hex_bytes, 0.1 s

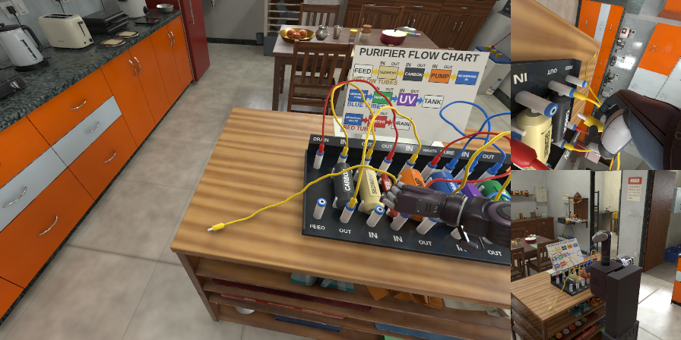R 329 450 361, -4 47 88, -100 -1 -4, 3, tips 15 28 90, 16 49 92, 5 38 53, -8 36 47, -18 35 43. Base. Head 10 46. Camera 607, 0 72 70, 100 0 0

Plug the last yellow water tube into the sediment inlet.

83F7EB85080080B81BFFF800800800800800800800800800800800800800800800800800800800800
